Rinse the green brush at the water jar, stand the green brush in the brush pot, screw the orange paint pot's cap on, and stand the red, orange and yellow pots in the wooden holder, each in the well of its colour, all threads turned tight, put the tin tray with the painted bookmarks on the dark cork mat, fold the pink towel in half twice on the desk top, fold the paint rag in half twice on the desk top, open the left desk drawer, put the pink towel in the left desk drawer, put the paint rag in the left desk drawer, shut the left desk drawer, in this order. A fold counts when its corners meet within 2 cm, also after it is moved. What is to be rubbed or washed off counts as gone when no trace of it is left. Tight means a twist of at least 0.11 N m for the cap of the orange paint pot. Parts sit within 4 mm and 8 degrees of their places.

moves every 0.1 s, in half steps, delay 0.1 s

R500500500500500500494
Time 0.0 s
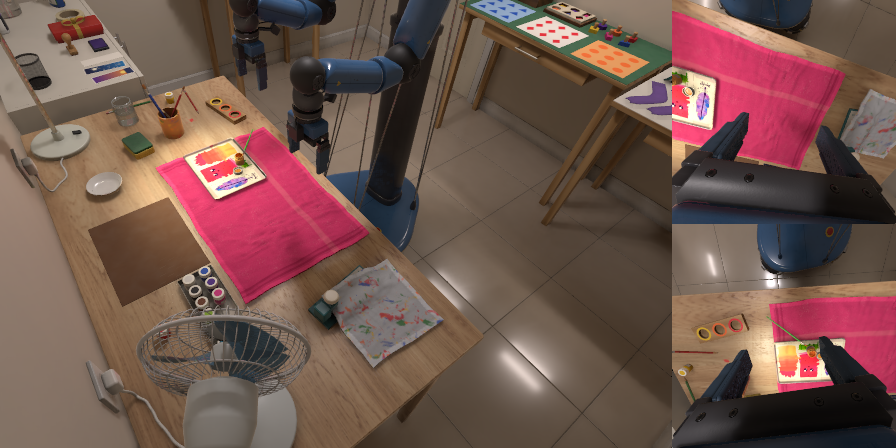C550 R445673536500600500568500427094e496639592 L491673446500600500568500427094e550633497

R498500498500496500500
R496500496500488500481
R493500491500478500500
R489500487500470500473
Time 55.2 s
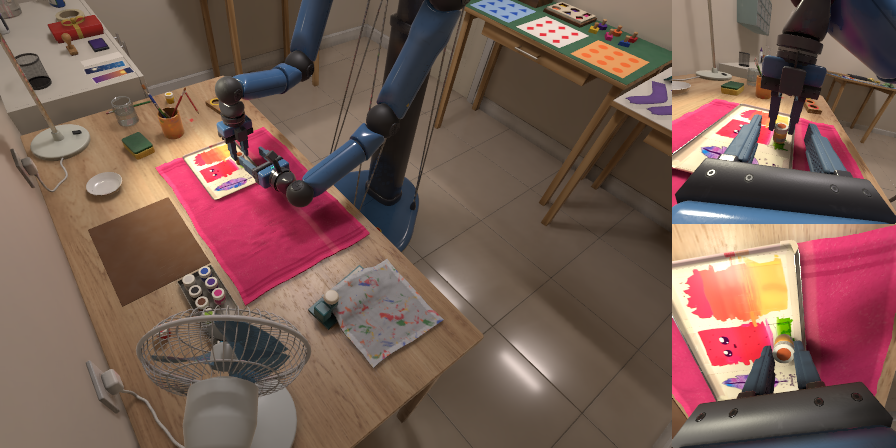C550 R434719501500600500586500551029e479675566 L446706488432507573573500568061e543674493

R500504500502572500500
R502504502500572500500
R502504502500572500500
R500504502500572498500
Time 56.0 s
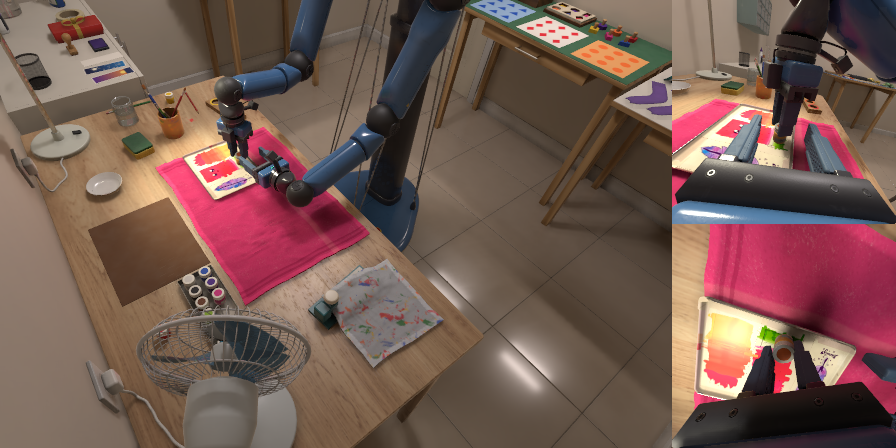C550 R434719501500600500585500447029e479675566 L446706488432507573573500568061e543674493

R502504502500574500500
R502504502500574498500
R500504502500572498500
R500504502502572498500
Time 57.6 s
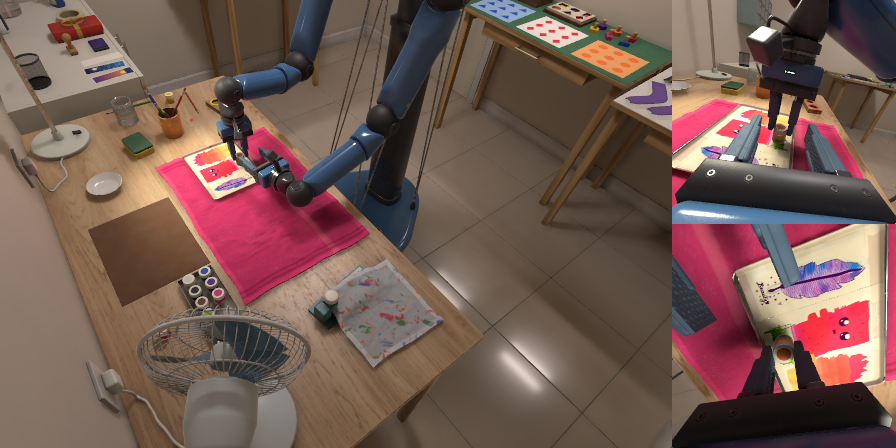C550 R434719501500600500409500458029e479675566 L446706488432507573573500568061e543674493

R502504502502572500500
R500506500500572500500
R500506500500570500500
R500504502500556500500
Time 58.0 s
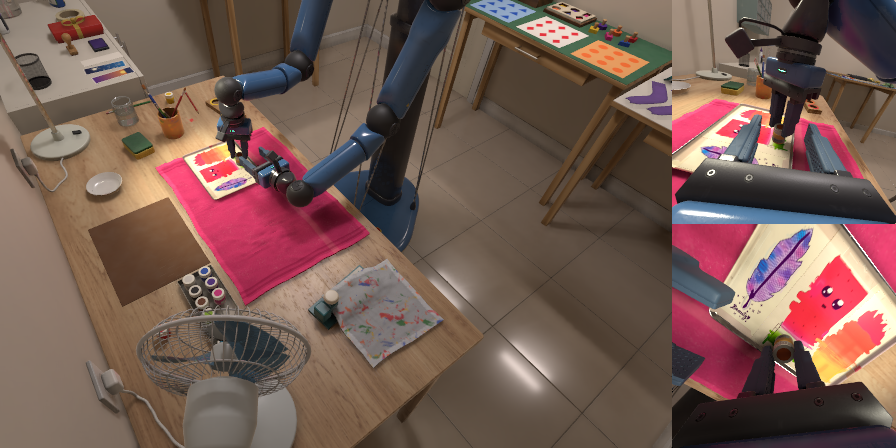C550 R434719501500600500401500512029e479675566 L446706488432507573573500568061e543674493

R500504502500540500500
R500506502500522500500
hold
hold
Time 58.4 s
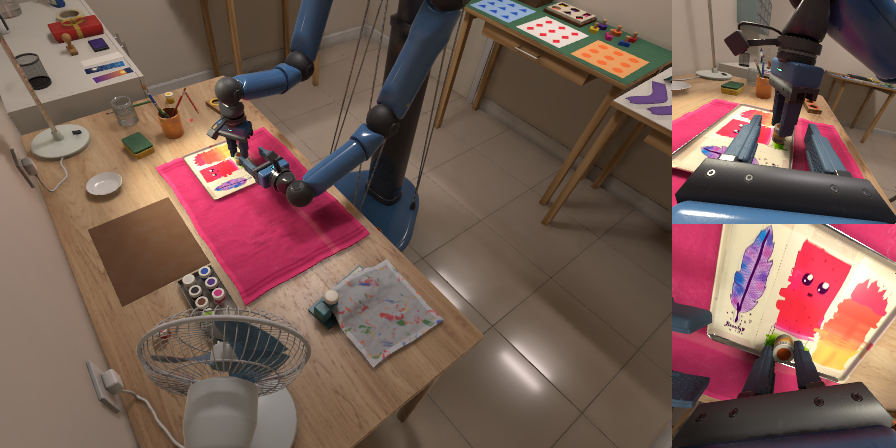C550 R434719501500600500407500536029e479675566 L446706488432507573573500568061e543674493

L500500500
hold
hold
R502504500
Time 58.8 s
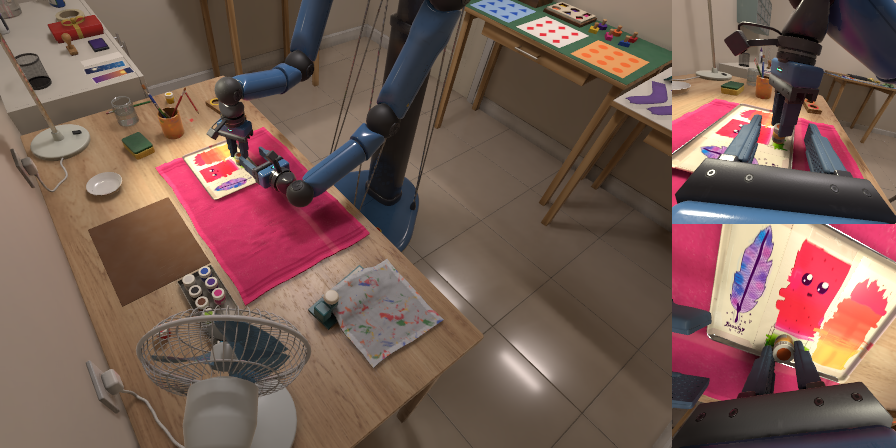C550 R434719501500600499407500537029e479675566 L446706488432507573573500568061e543674493

R500498500502492500500 L498500498500496500500
R500490500502482500500 L496500498500492500497
R500480500500472500500 L494502498500490500500
R500474500498466500500 L490502499500488500500
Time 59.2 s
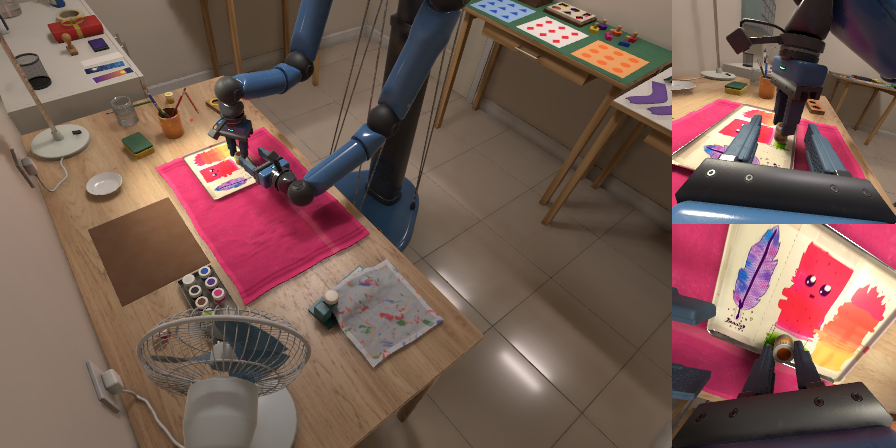C550 R434718501500600500404500528029e479675565 L445706487429507570571500571060e544675494

R500476500500462500500 L490502499500486500500
R498478498500462500500 L490502499500486500500
R496482496500462498500 L490500497500488500500
R494484496500464498500 L490502499500490500497
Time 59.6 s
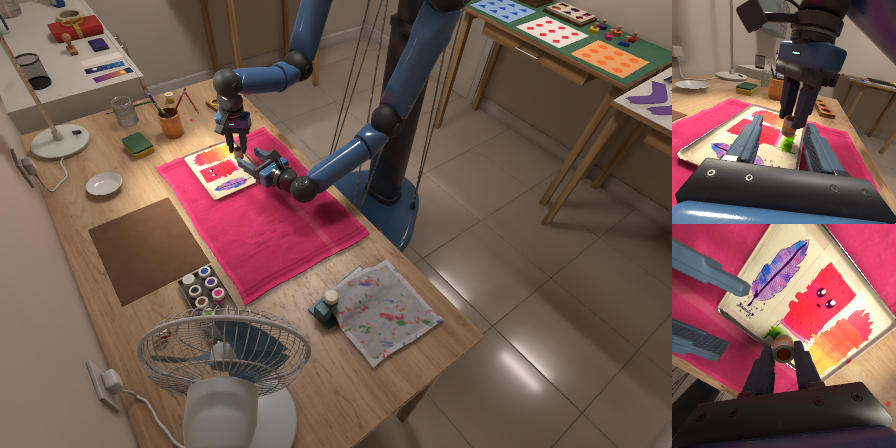C550 R434713501500600500400500500029e479674565 L443707487423507563563500577058e547677497

R492486493500464500500 L488502501500490500500
R491486491500462500500 L488502501500490500500
R491486491500462500500 L490502501500490500500
R491488491500464500500 L488502501500492500500
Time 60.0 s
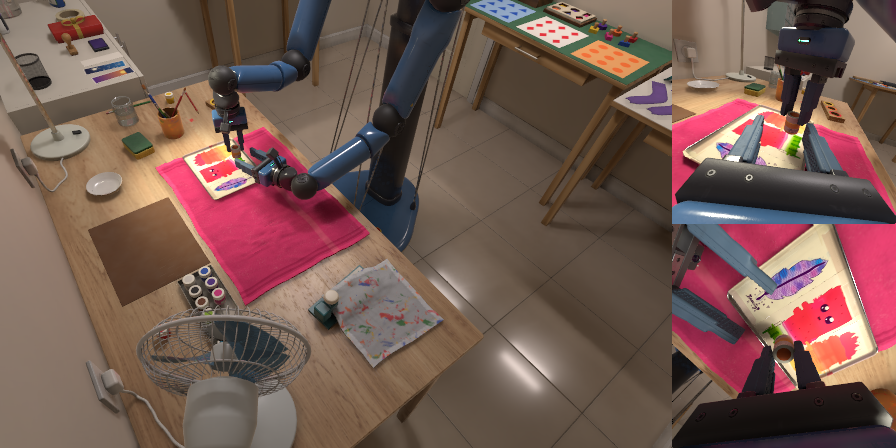C550 R432710499501600500404501471029e477673562 L440707487418507557557500582055e549678499

R491488491500464500500 L488502501500492500500
R491490491500462500500 L486502501500492500497
R489490489500462500500 L486502503500492500500
R489490489498464500500 L486500503498492500500
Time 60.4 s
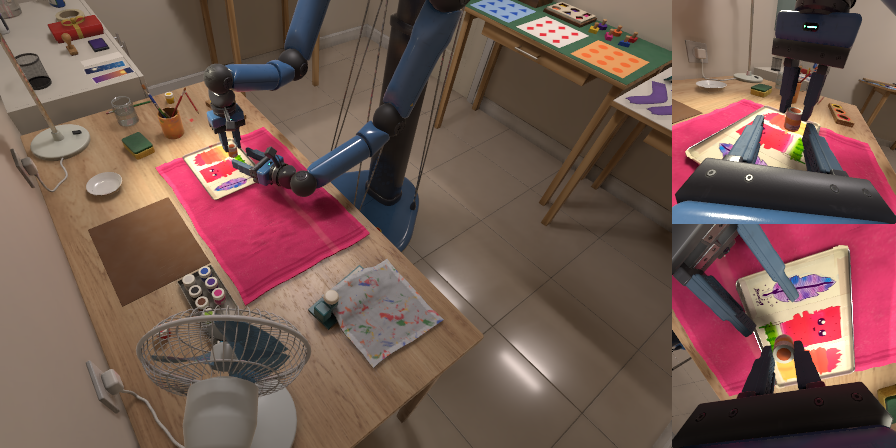C550 R430708497501600501417501445029e475671560 L437708487415507552552499585055e549679501

R489490489498464500500 L488502503498492500500
R489492489500462500500 L488502505500492500500
R489492489500462502500 L486502505500492500500
R489492489500464502500 L486502503500494500500
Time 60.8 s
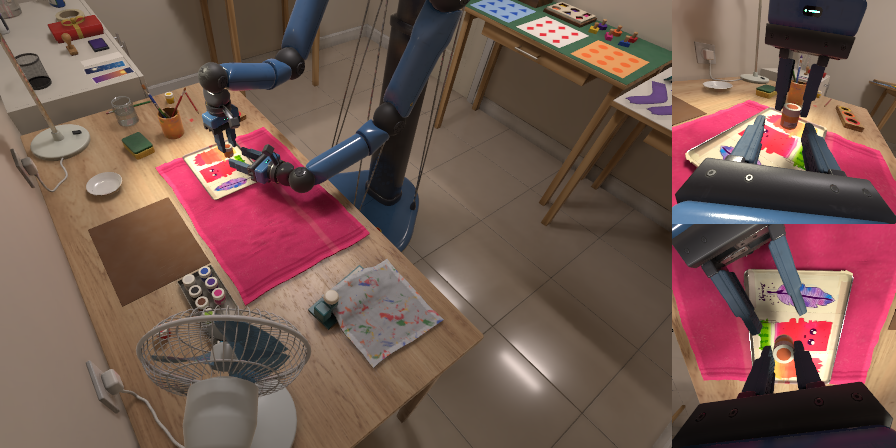C550 R427706495500600500436500423029e472669557 L434708488412507547547500588052e550679502

R489494489500468500500 L488500503500494500500
R491494491500472500500 L490500503500494500500
R494496494500478500500 L494500504
R496498496500486500500 L496500502500498500500
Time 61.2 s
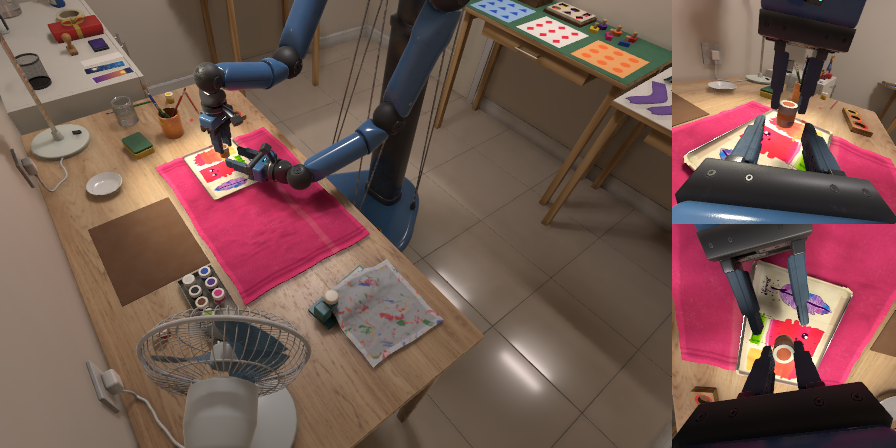C550 R425704493500600500455500410029e471667555 L432709489410507543543500590052e549679503

R498498498500492500500
L498500500
hold
hold
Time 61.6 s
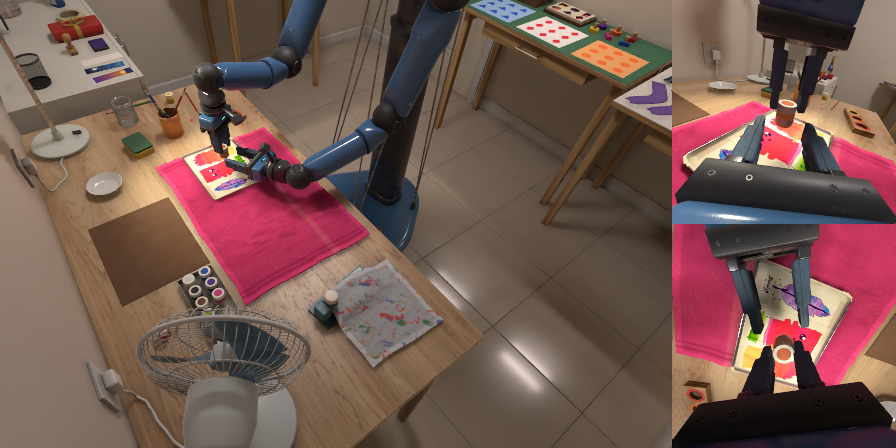C550 R424704492500600500460500408029e470666554 L431709489410507542542500591052e549679503

hold
hold
hold
L494500504500500500497
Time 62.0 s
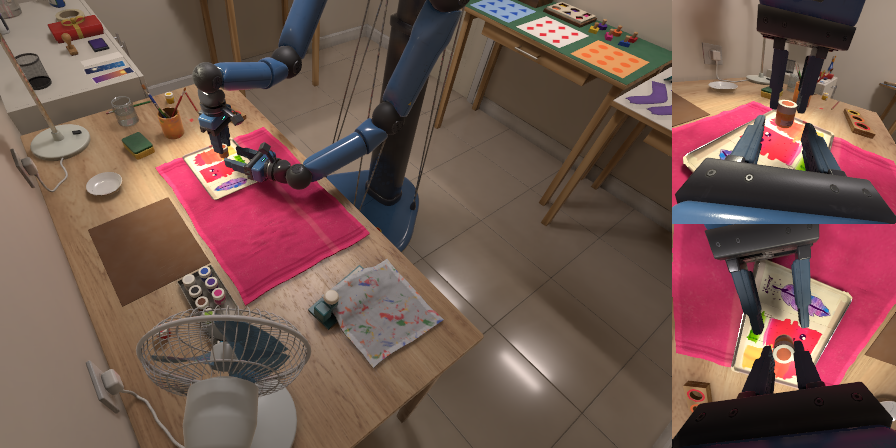C550 R424704492500600500460500408029e470666554 L431709489410507542543500591052e549679503

L487502509500500500496
L477504512
L471506514
L471504514
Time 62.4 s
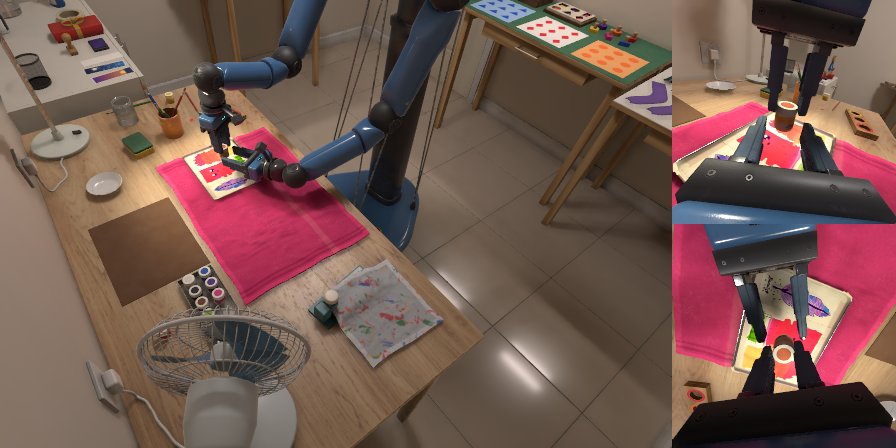C550 R424704492500600500460500408029e470666554 L426710491410507542543500590048e545677503

L475504512500498500497
L481500509
R500498500 L489500507500500500500
L494500504
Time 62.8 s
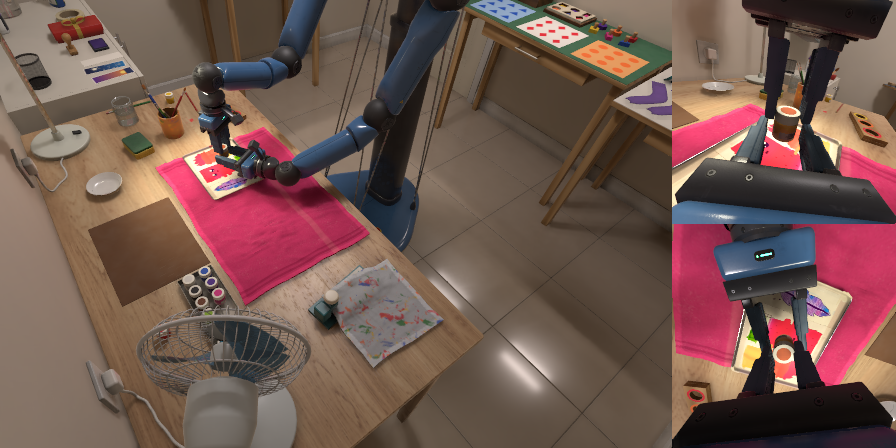C550 R424704492500600500460500408029e470666554 L422710493409507542542500591045e542676502

L498500500
R500500500
L502498500500500500493
hold
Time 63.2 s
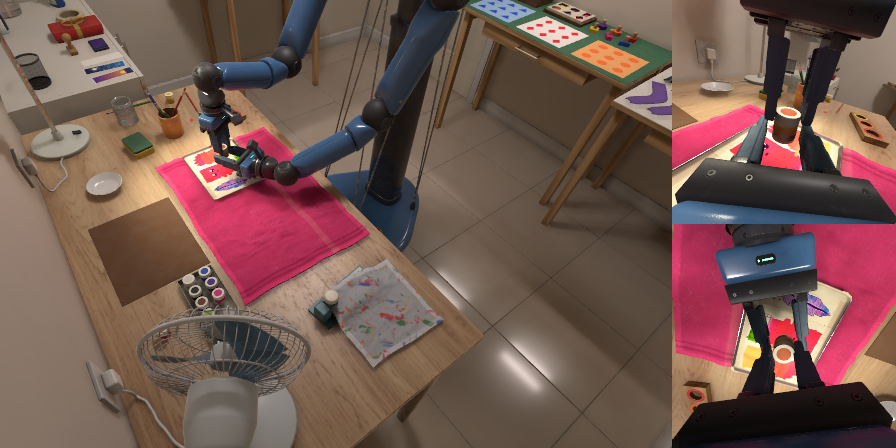C550 R424704492500600500460500408029e470666554 L422710494409507542542500591045e541676502

hold
L500500500
L500500500500500500493
hold
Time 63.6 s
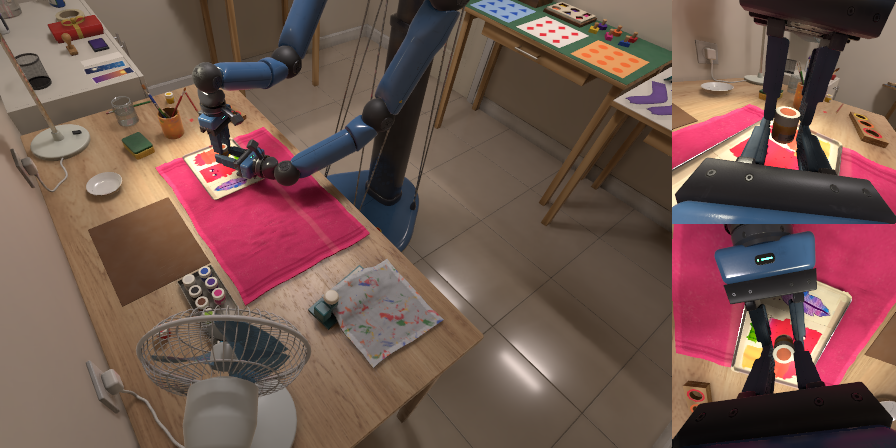C550 R424704492500600500460500408029e470666554 L422710494410507542542500591031e541676502

L500500500500500500493
hold
hold
hold
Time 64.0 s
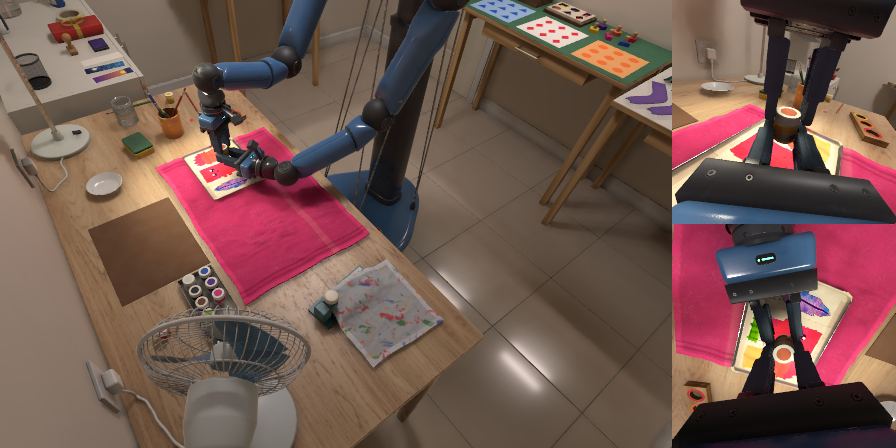C550 R424704492500600500460500408029e470666554 L422710494409507542542500591028e541676502

R500498500498506500500 L500498500500500500493
R500498500498514500500 L500498500500500500504
R500500500500524500500
R500500500500530500500
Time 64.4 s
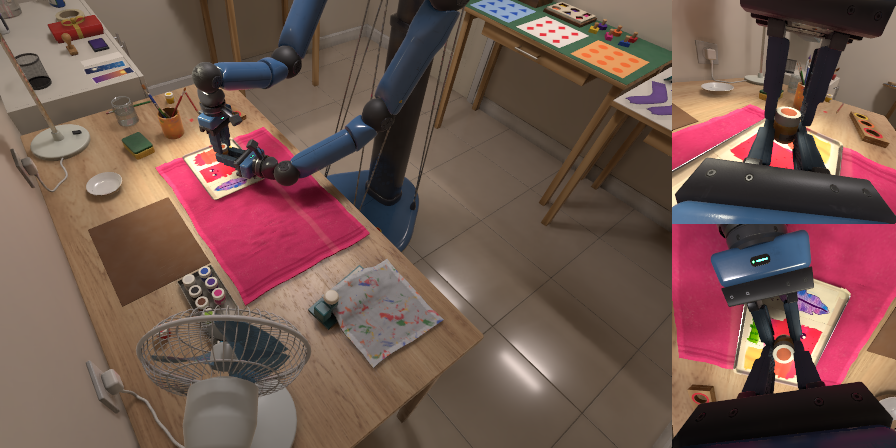C550 R424704492500600500451500413029e470666554 L422710493409507542542500591028e541676502

R500500500500532500500
R500500500500532500500
R500500500500532500500
R500500500498532502500
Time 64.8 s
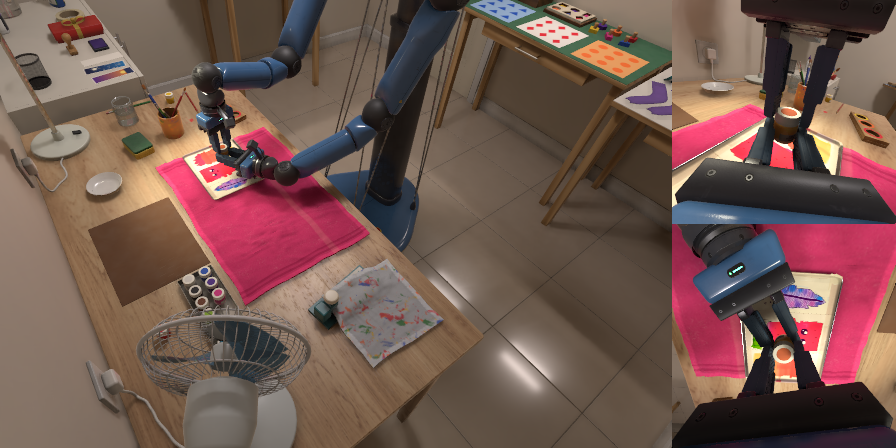C550 R424704492501600500431501428029e470666554 L422710493409507542542500591028e541676502

R500500500498526502500
R500500500500518500500 L502500502
hold
hold
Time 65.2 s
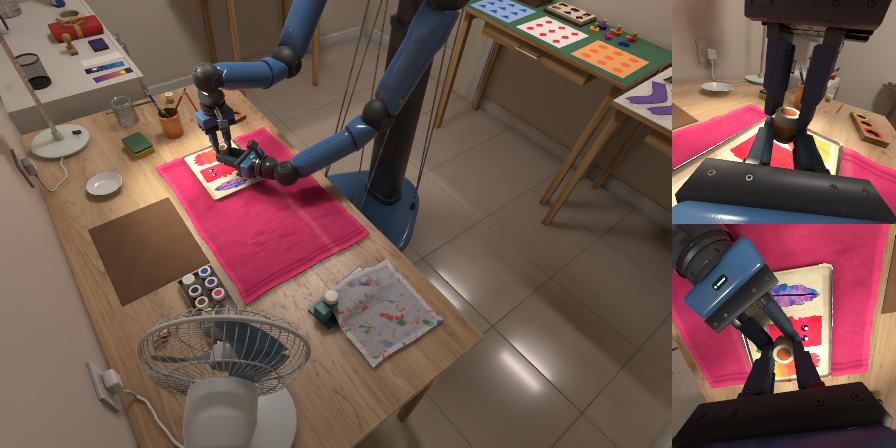C550 R424704492501600500421501438029e470666554 L422710494409507542542500591028e541676502

hold
R500498498498510502500
R500498498500520502500
R500498498500528500500
